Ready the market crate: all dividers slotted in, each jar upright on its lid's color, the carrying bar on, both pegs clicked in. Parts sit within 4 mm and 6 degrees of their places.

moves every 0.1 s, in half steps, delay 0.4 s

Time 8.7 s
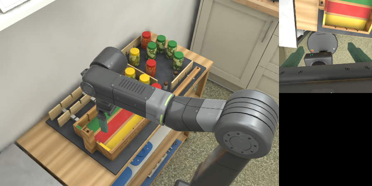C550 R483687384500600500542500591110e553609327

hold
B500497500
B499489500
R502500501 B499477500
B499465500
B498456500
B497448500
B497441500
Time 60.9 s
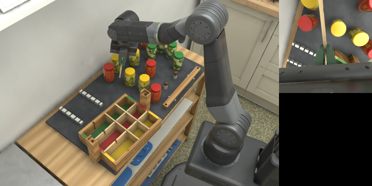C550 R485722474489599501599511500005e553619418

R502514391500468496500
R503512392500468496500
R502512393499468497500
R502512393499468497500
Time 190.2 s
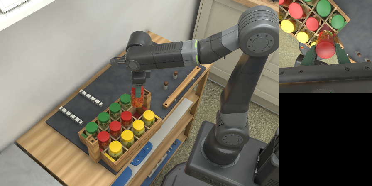C550 R503711431500600500493500600047e579610399

hold
hold
R502498501
hold
R502500501
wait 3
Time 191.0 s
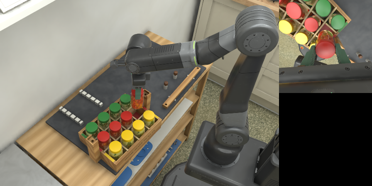C550 R503713432500600500493500600047e578610400

R500526500
R500554500
R503560499
R503554499
R503560499
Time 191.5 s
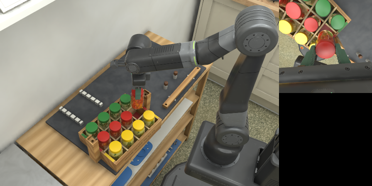C550 R503713432500600500493500600047e578610400

R501564498
R500554500
R503538499
R503520499
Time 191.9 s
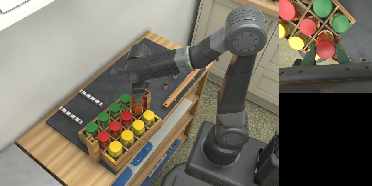C550 R503725432500600500493500600047e571611401

R503508499500500500512
hold
hold
hold
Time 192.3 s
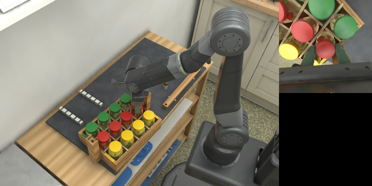C550 R503738432500600500493500600047e562614403

hold
hold
hold
hold
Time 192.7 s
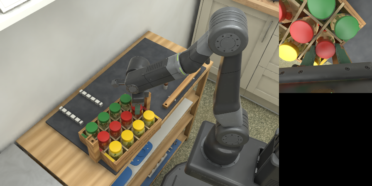C550 R503738432500600500493500600047e561614403

R500462500500500500491
R500422500
R504398500
R510398506500498500500
R532422529500490500500
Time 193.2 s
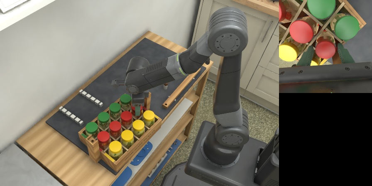C550 R503738432500600500493500600059e563613403

R556456554500482500500
R573490568498476499500
R577512573501474498500
R578522576501472498500
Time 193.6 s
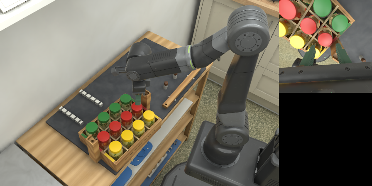C550 R504720432500600500492500600050e575611401

R580524575501472498500
R580524575501474498500
R580524575503474499500
R579524577503472499500
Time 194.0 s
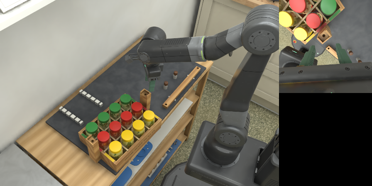C550 R519716448500600500474500597050e584610401

R579524577501472498500
R580524575501474498500
R580524575501474498500
R580522575501472498500
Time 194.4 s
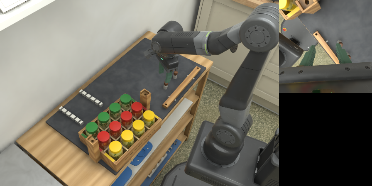C550 R534720462500600500457500590050e584610403

R579524577501472498500
R580524575503472499500
R579524574503474499500
R567520563501478498500
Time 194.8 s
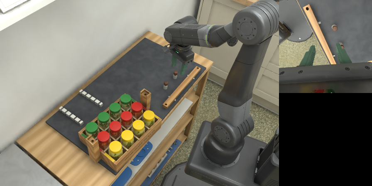C550 R551725478500600499440500580050e582611411

R551516548501482498500
R528508527
hold
hold
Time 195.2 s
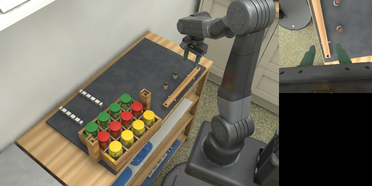C550 R568730495499600500425500566050e581613424

hold
R501500498
hold
hold
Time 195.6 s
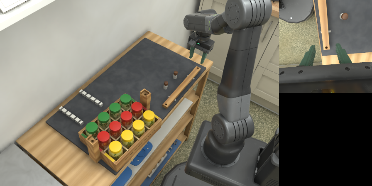C550 R575732502500600500420500560050e581615430

hold
hold
hold
R498498496
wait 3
R481514474500498500496
R463528449
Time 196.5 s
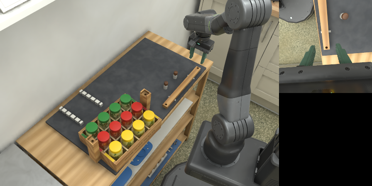C550 R575732501500600500420500560050e581615430

R452536433500500500500
R450540432
R453552436
R459562444
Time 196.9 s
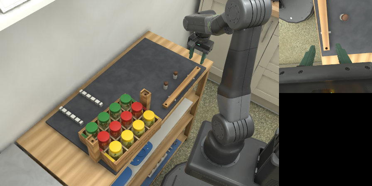C550 R574733500500600500420500560050e581615429

R474566463
R487564483
R497554493
R499540497
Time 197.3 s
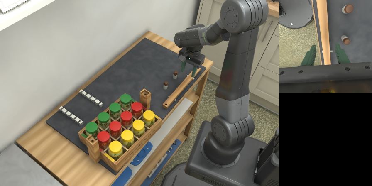C550 R562744484500600500420500560046e575615427

R501520498
R501506498
hold
hold
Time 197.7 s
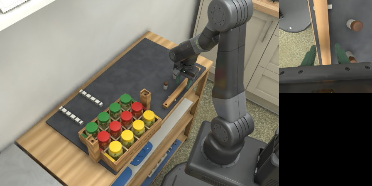C550 R559757481500600500420500560046e568619435

R501498498500500500460
R501498498500500500460
R500498500500500500460
R500500500500500500460
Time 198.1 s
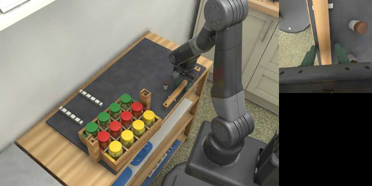C550 R560759481500600500420500560046e568619436

hold
R499500497
hold
hold
hold
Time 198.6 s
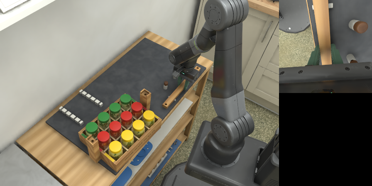C550 R560759481500600500420500560025e568619436

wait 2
R501476498
R501448498
R501420498
R499402497
R494392494
R486394484
R468406468
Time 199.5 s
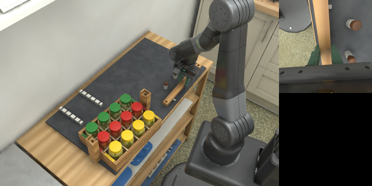C550 R560752481500600500420500560025e571617432

R449422452500502500500
R433446437
R424466429
R419484426499502502500
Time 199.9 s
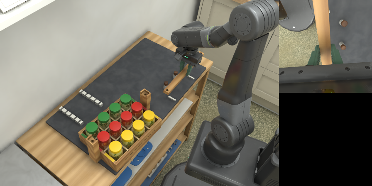C550 R557729479500600500420500560025e581611414

R417494425499504502500
R418498423
R418498423
R415500424499502502500
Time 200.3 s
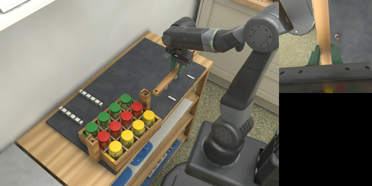C550 R541718463500600501421500561025e588609401

R415500424
R418500423497502501500
R418500423497504501500
R416502422
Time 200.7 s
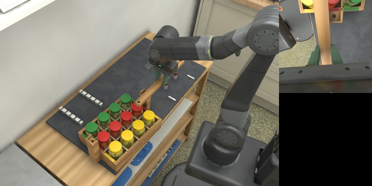C550 R526717449500600501422500562025e587609400

R415502424499502502500
R417504425499502502500
R421510426499502502500
R436522440499502502500
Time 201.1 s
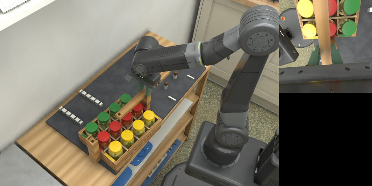C550 R508717433501600500423500564025e580610400

R454528457
R476520478
hold
hold
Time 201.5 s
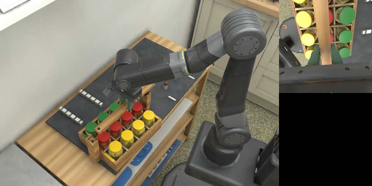C550 R491719417500600501424500565025e569612398

hold
hold
hold
hold
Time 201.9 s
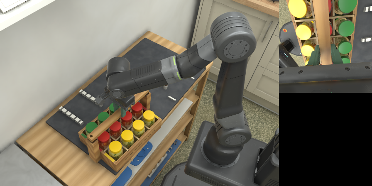C550 R486722413500600500424500565025e563613397

hold
hold
R503500502
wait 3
R500500500499500502500
R498502499498500503500
R498506499
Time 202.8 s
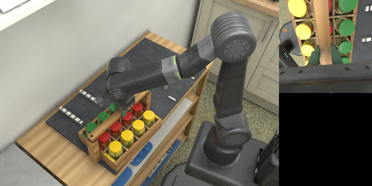C550 R487722413500600500424500565025e563613397

R501508498499500502500
R504506500
R505502503
hold
R502500504
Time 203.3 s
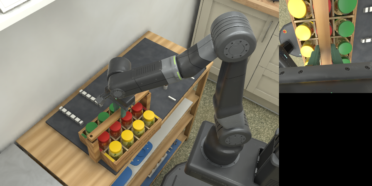C550 R486723413498600499424499566025e563613397

R503504502501500498500
R502506501502500497500
hold
R501500498
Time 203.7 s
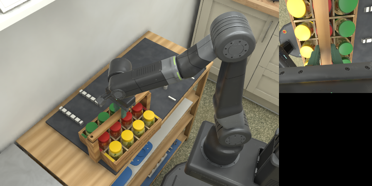C550 R487724413498600499424499566025e563613397

hold
hold
hold
R502506501
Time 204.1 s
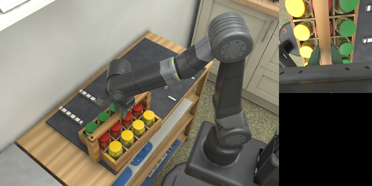C550 R487725413500600500425500566025e561614397

R502512501
R502510501
R500504500502500501513
hold
hold
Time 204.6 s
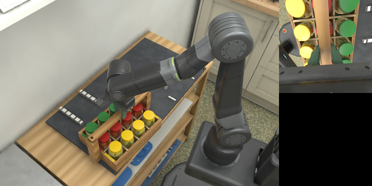C550 R487726413500600500424500566025e560614397

hold
hold
R503500499
hold
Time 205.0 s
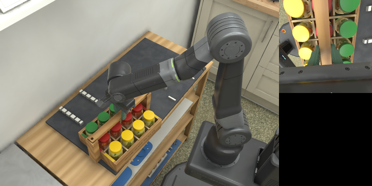C550 R487727413499600500424499566025e560614397

hold
hold
R502464501500500500497
R504430505500500500497
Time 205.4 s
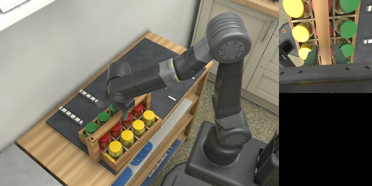C550 R487727413499600500424499566038e560614397

R520422524
R537440546
R553474566
R560504577
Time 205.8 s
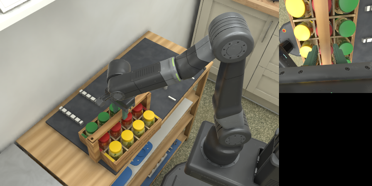C550 R486722413499600500424499566038e562614397

R564520582
R564524582
R564524582501500498500
R564522582
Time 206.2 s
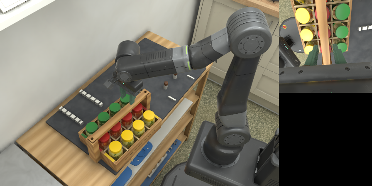C550 R497713427499600500424499566035e574611399

R564522582
R564524582
R564524582
R563524584
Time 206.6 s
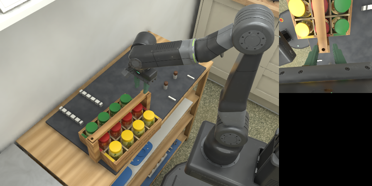C550 R509718442500600500424500566035e577610402

R564528582
R561536580
R558550573
R550560564
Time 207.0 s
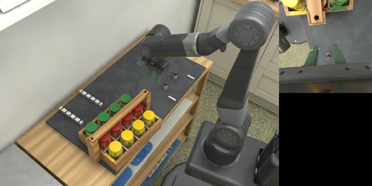C550 R522722460499600499425500566035e577611406

R534562544
R519556523
R506534509
R502512501
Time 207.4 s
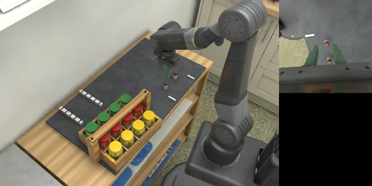C550 R535731476499600499425500566035e573612415

R501500498
hold
hold
hold
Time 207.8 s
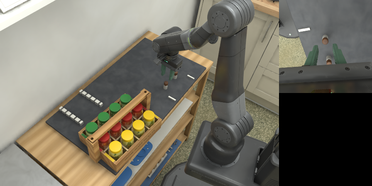C550 R539741481500600500424500566035e568615424

hold
hold
R499500497
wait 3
R501528498
R501556498
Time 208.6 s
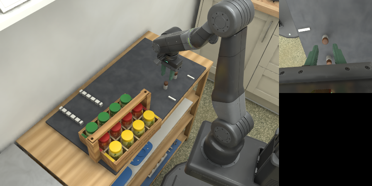C550 R539741481500600500425500566035e568615424

R500560500
R500546500500500500500
R502524497
hold
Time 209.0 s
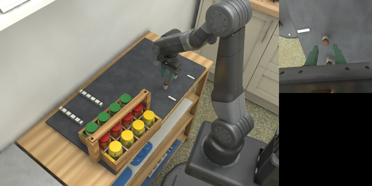C550 R539745481500600500424500566035e567616425

R501498498
R500498500500500500465
hold
hold
